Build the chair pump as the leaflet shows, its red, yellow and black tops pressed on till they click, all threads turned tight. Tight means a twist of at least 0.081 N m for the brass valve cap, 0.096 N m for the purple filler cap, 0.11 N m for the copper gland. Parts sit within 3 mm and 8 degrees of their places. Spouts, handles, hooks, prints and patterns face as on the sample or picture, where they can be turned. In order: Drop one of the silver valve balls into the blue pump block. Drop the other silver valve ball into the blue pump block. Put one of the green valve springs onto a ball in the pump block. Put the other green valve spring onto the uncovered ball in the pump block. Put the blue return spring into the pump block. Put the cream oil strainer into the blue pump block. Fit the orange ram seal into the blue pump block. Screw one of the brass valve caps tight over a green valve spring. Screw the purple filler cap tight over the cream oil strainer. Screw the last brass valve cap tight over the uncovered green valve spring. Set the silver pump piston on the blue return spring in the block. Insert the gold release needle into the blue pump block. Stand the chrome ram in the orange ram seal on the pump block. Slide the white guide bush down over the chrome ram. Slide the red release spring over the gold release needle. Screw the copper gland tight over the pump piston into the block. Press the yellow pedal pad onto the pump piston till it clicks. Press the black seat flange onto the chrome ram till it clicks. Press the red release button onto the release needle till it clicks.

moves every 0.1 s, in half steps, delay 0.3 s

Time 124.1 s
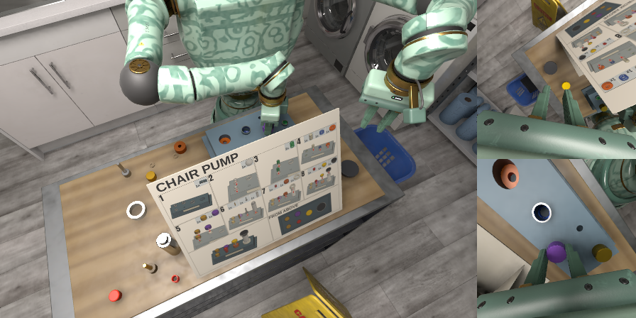C561 R518665368500600501510499599032e448599350 L571624336500600501407500536024e608587394

R498504492
R496504492
R496504490
R500500498500500500500
hold
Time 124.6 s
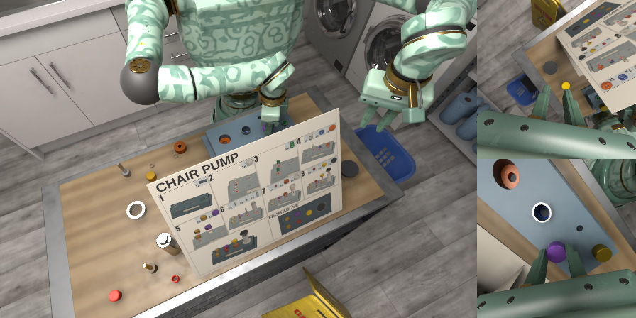C561 R518665368500600501510499599032e449599350 L570623336500600500407500536024e608587394

hold
hold
hold
R500500498500548500500
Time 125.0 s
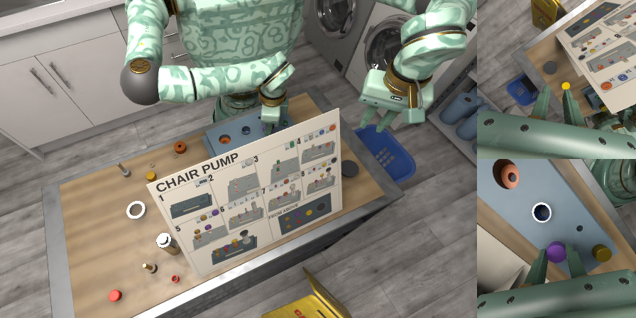C561 R518665368500600501510499599032e449599350 L570624336500600501407500536024e608587394

R500500498500594500500
R500500498498610500500
R500500498498612500500
R500500498498612500500
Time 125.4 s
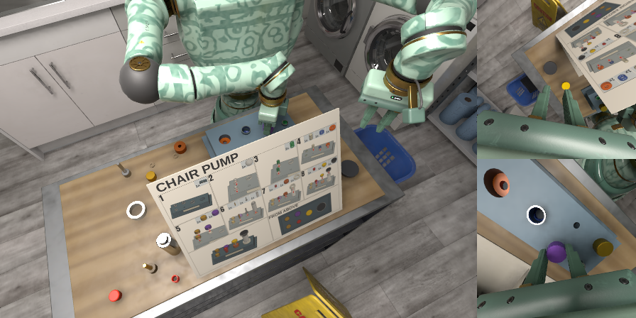C561 R518665368500600501534499594032e449598350 L570623336500600501407500536024e608587394

R500500498498612500500
R500500498498612500500
R500500498498614500500e514456509
R500500498500612500500
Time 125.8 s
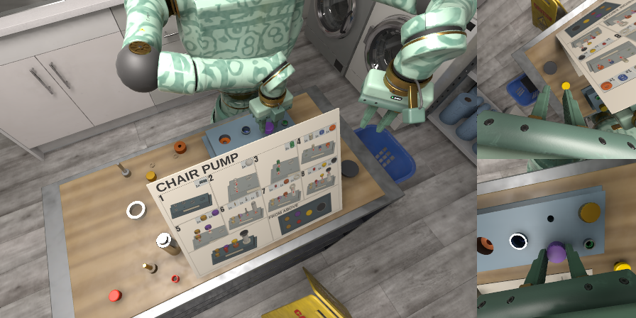C561 R518665368500600501593499537032e450590351 L570623336500600501407500536024e608587394

R500500498500612500500
R500500498500612500500
R500500498500612502500e523458517
R500500498500614502500
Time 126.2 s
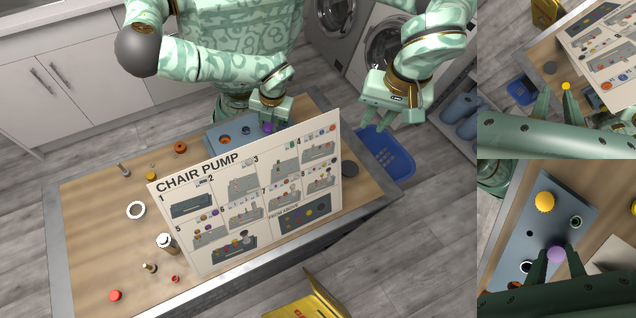C561 R518665368501600501589500454032e453582353 L570623336500600501407500536024e608587394

R500500498500612500500
R500500498500610500500e525458523
R500500498500610502500
R500500498500612500500
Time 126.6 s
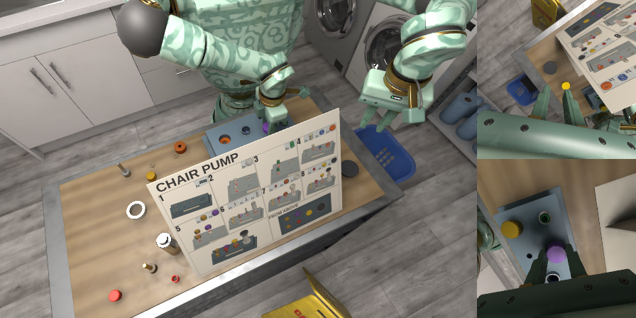C561 R518665368501600501524501403032e457573356 L570623336500600501407500536024e608587394

R500498498500614500500e531458533
R500498498500614500500e521472523
R500498498500610500500e506490508
R500498498500612500500e502498502
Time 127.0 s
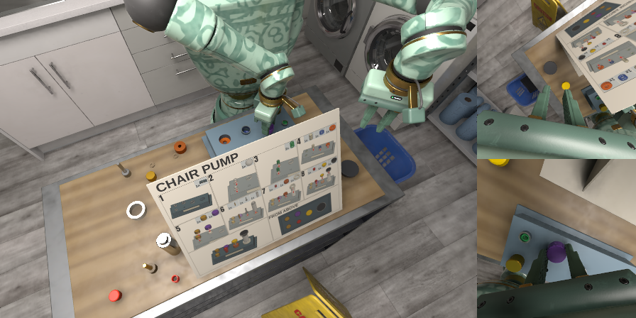C561 R518665368500600501443501418032e463564361 L570623336500600501407500536024e608587394

R500498498500612500500e498498500
R500498498500612500500e500496502
R500498498500606500500
R500498498498564500500
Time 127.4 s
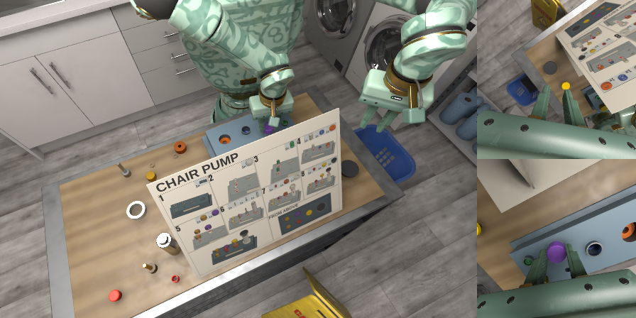C561 R518665368500600501401500489032e466561364 L570623336500600501407500536024e608587394

R500498498498524500500
hold
hold
R500500500500500500500
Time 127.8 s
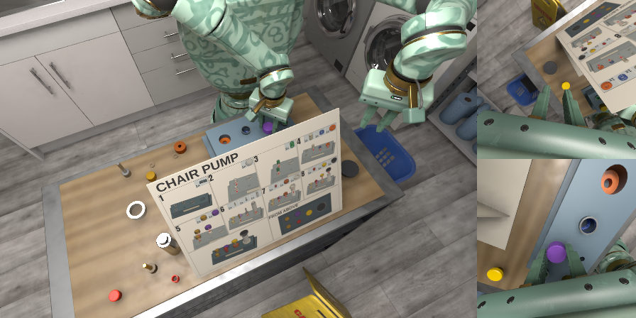C561 R518666368500600501412500547032e468559367 L570623336500600501407500536024e608587394

hold
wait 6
R500500500500500500510
hold
hold
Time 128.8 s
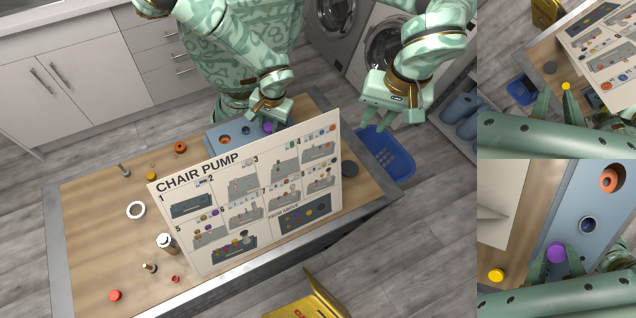C561 R518666368500600501412500548032e468558367 L570623336500600501407500536024e608587394

R500498502500470500500e481518481
R500498502498424500500
R498500498498396500500
R500500500500388500500
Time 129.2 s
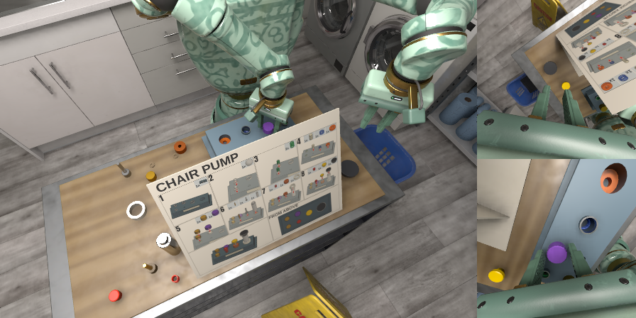C561 R518666368500600501411499545042e468558367 L571624336500600501407500536024e608587394

R500498502500388500500
R500498502500388500500
R500500502500390500500
R500500500500388500500
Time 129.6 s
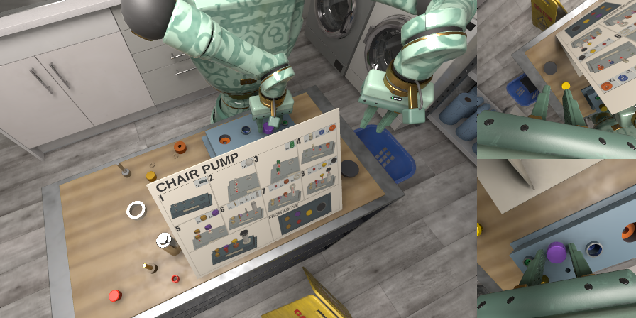C561 R518665368500600500405500468042e461567360 L570624336500600501407500536024e608587394

R500500500500390500500
R500500502500390500500
R498500502500388500500
R498500502500388500500
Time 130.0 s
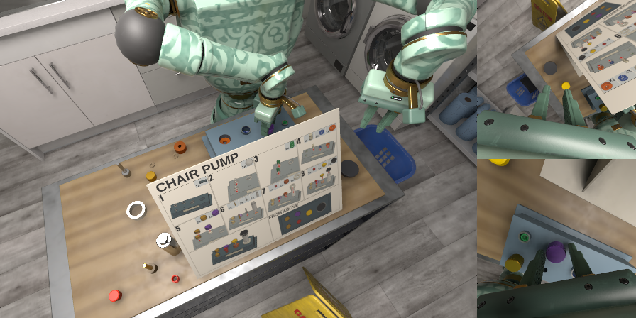C561 R518665368500600501463501407042e455576355 L570624336500600501407500536024e608587394

R500500502498388500500
R500500502498388500500
R500500500500388500500
R500500500500388500500
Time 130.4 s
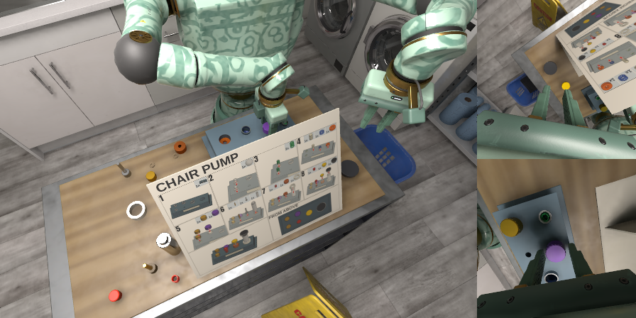C561 R518665368500600501546501411042e452585352 L570624336500600501407500536024e608587394

R500498502500388500500
R500498502500388500500
R498500500500388500500
R498500500498388500500
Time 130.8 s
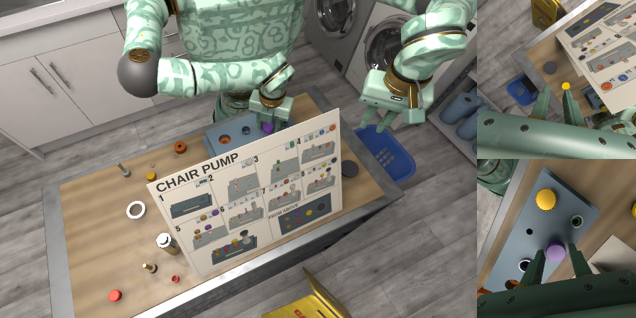C561 R518665368500600501598500478042e449594351 L570624336500600501407500536024e608587394

R500500502498388500500
R500500502500388500500
R500500500500390500500
R500500500500390500500
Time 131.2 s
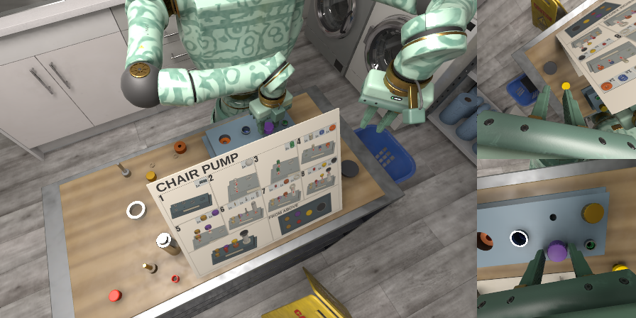C561 R518665368500600500580500560042e448601350 L570624336500600501407500536024e608587394

R500498502500388500500e498542506
R500498502500388500500
R500500500500406500500
R500500500500436500486
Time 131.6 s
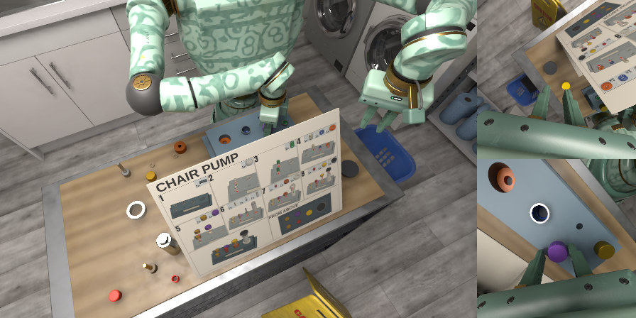C561 R518665367500600500507500600042e447609351 L570624336500600501407500536024e608587394

R500500502500466500500
hold
hold
hold
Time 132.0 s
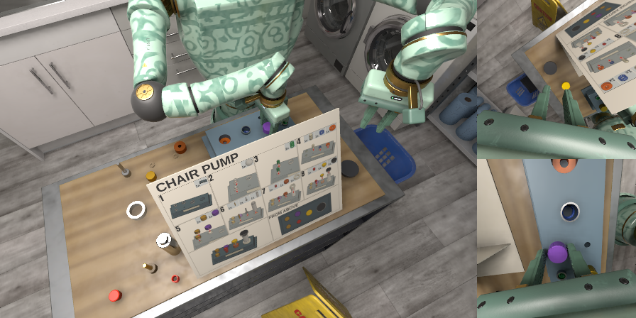C561 R518665368500600501448499586032e447616352 L570624336500600501407500536024e608587394

R500500498498532500500
R500500498498580500500
R500500498498608500500
R500500498498616500500
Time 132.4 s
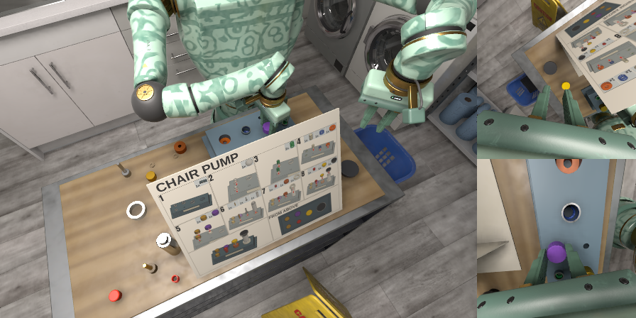C561 R518665368500600501449499586032e447616352 L570623336500600501407500536024e608587394

R500500498498618500500
R500500498500618500500
R500500498500618500500
R500500498498618500500
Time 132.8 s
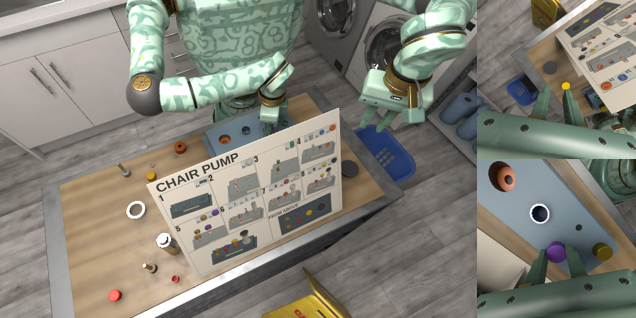C561 R518665368500600501526499597032e447609351 L570623336500600501407500536024e608587394

R500500498498618500500
R500500498500620500500
R500500498500618502500
R500500496500616502500e508468502
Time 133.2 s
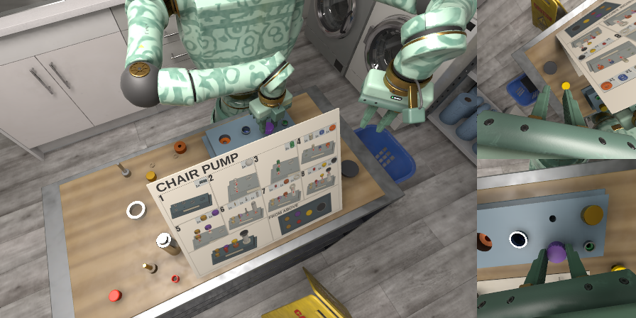C561 R518665368501600501591499542032e448601350 L570623336500600501407500536024e608587394

R500500496500618500500
R498500498500618502500
R498500498500618502500
R498500498500620502500
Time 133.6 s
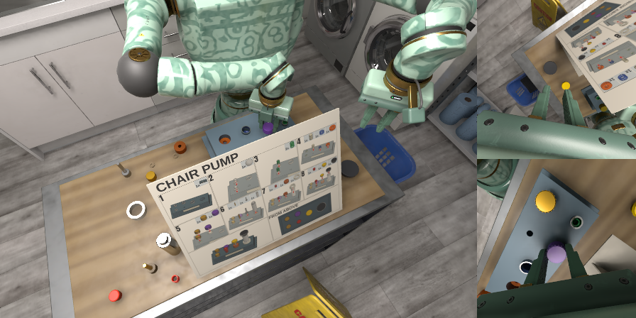C561 R518665368501600501589500455032e450594351 L570623336500600501407500536024e608587394

R498500498500618502500
R498500498500618502500
R498500498500620500500
R498500498500620500500
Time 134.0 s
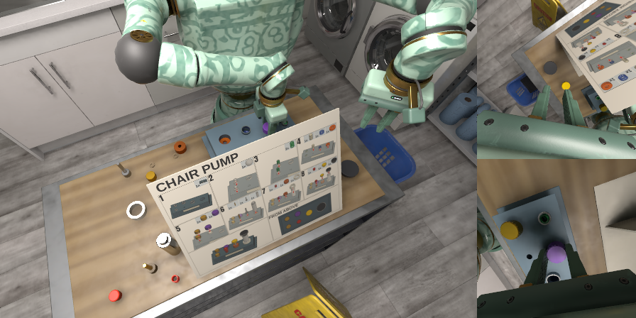C561 R518665368501600500522500402032e452585352 L570623336500600501407500536024e608587394

R498500498500616500500
R498500498500616500500
R500500498500618500500
R500500498500616500500
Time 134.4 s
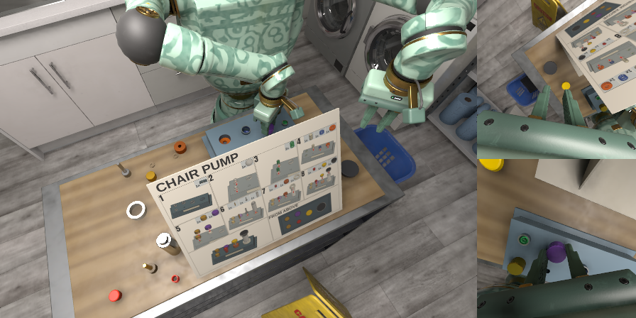C561 R518666368500600500437500422032e456576355 L570623336500600501407500536024e608587394

R500498500500616498500
R500498500500616500500e531454533
R500498498500586500500
R500498498498538500500
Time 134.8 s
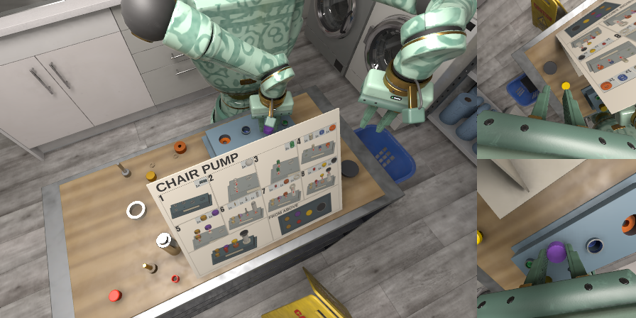C561 R518666368500600501400500499032e461568359 L570623336500600501407500536024e608587394

hold
hold
R500500500500500500500
hold
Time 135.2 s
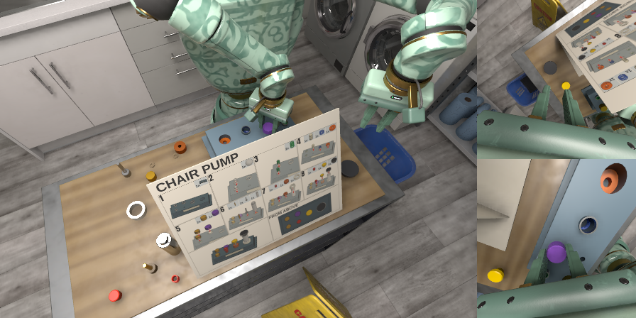C561 R518666368500600501412499548032e466561364 L570623336500600501407500536024e608587394

hold
hold
hold
R500500500500500500500
hold
hold
hold
R500500500500500500510
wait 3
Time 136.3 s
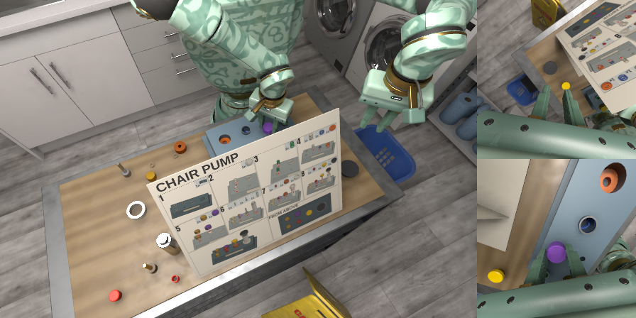C561 R518666368500600501412499548032e466561364 L570623336500600501407500536024e608587394

R500498502500484500500
R500498502500442498500
R500500500500404498500
R498500498498388500500
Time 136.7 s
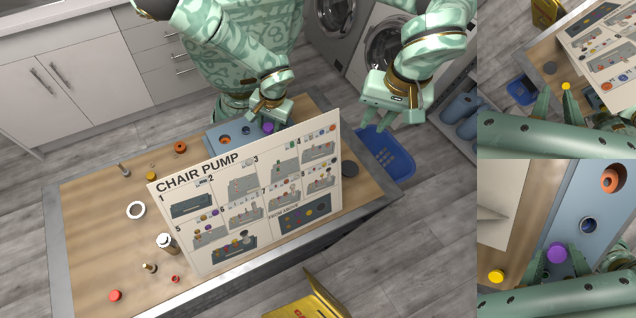C561 R518666368500600501412499548042e466561364 L570624336500600501407500536024e608587394

R500498500498388500500
R500498502500388500500
R500500502500388500500
R500500500500388500500
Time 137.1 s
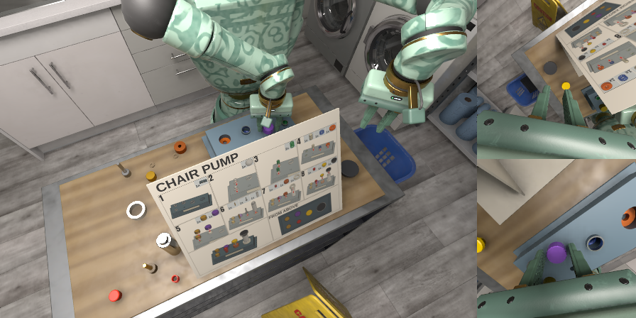C561 R518666368500600501401500487042e460568359 L570624336500600501407500536024e608587394

R500500500500390500500
R500500502498388500500
R500500502498388500500
R498500502500386500500
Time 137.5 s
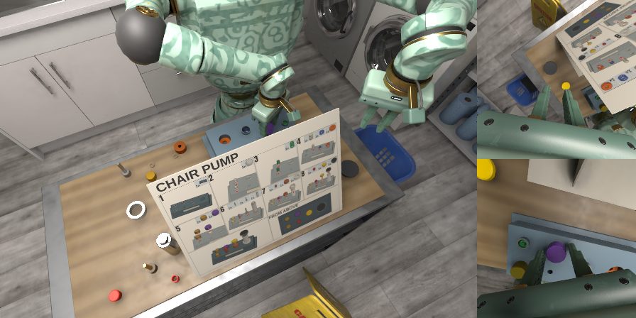C561 R518666368501600501445501416042e455577354 L570624336500600501407500536024e608587394

R498500500500388500500
R500500500500390500500
R500498500498390500500
R500498502498388500500
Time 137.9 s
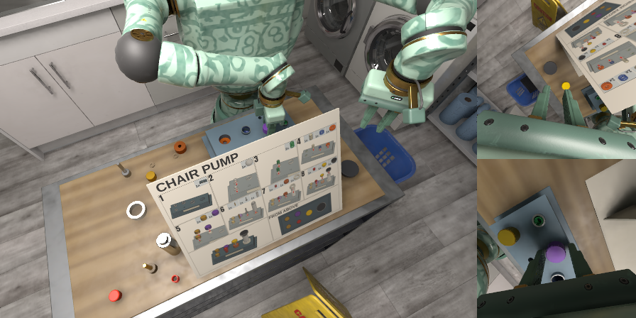C561 R518666368501600501529501404042e452586352 L570623336500600501407500536024e608587394

R500500502500388500500
R500500502500388500500
R498500502500388500500
R498500500500388500500
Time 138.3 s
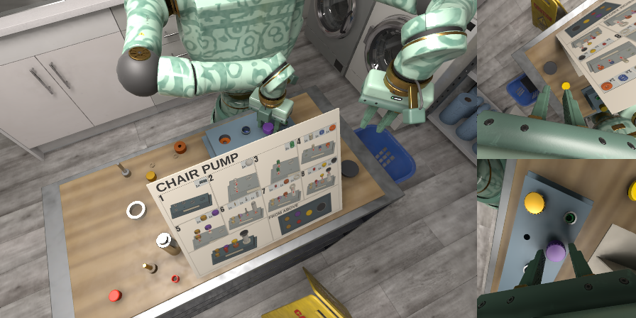C561 R518665368500600500591500459042e449594351 L570624336500600501407500536024e608587394

R500500500500388500500
R500500502498388500500
R500498502498388500500
R500498500500388500500
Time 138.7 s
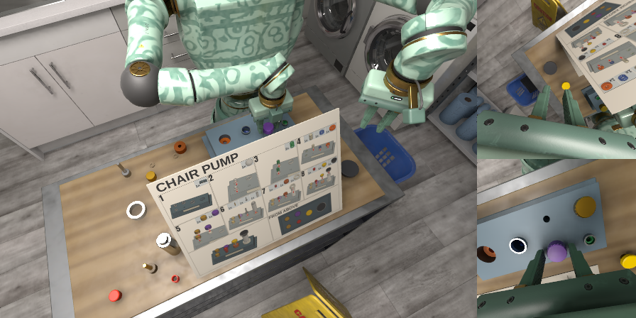C561 R518665368500600501590499543042e448602350 L570624336500600501407500536024e608587394

R500500500500388500500
R500500502500388500500
R500500502500398500500
R500500500500424500500
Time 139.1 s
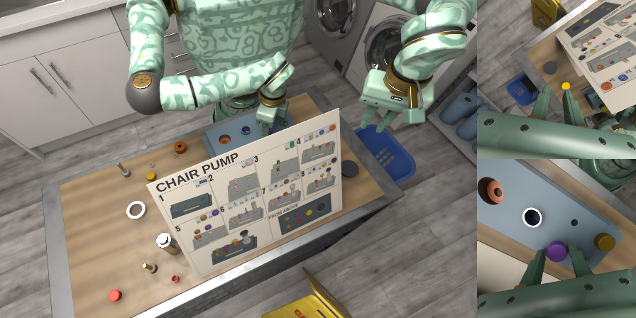C561 R518665367500600500515500599042e447611351 L570623336500600501407500536024e608587394

R500500500500454500485
R500500502500480500500
R500498500
hold
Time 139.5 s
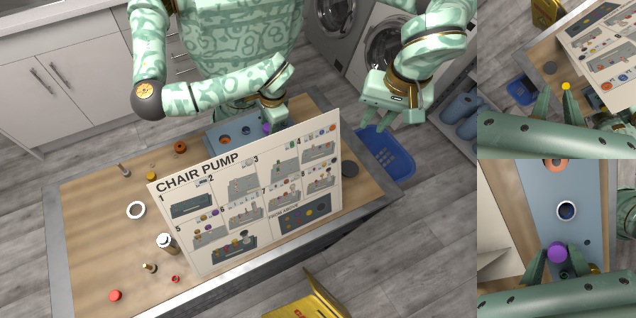C561 R518665367501600500454500589042e447615352 L570624336500600501407500536024e608587394

R500498498498516500500
R500498498498560500500e500488498
R500498498498600500500
R500498498498616500500
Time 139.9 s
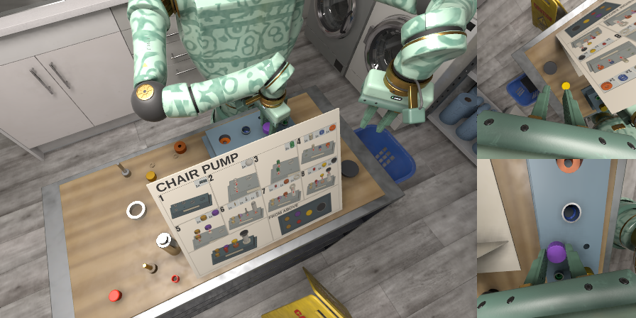C561 R518666368500600501446499584032e447616352 L570624336500600501407500536024e608587394

R500498498498618500500
R500498498500618500500
R500498498500618500500
R500498498498620500500
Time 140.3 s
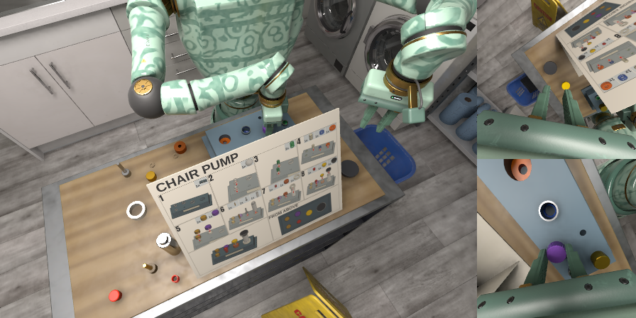C561 R518666368500600501505499600032e447611352 L570623336500600501407500536024e608587394

R500498498498618500500
R500498498500618500500
R500498498500618500500
R500498498500618502500
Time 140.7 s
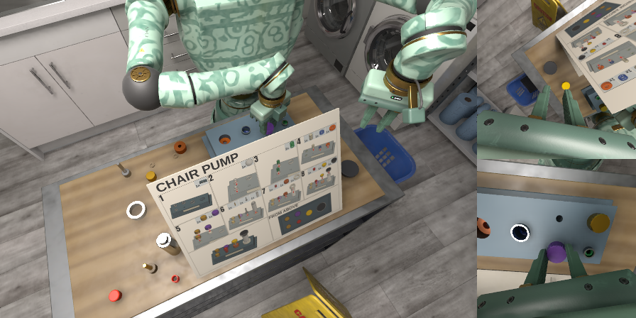C561 R518666368501600501581499559032e448603351 L570623336500600501407500536024e608587394

R500498498500618502500
R500498498500618500500
R500498498500618500500
R500498498500618502500
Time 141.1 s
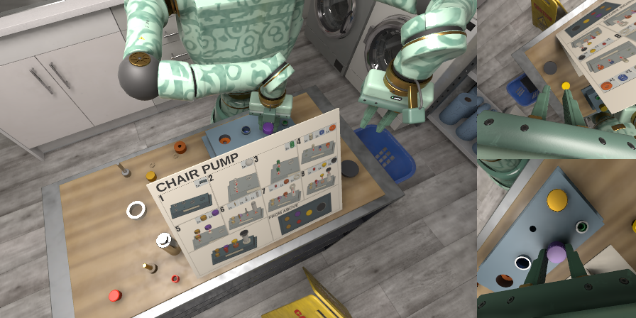C561 R518666368501600501596500474032e449595351 L570623336500600501407500536024e608587394

R500498498500618502500
R500498498500618500500
R500498498500620500500
R500498498500618500500
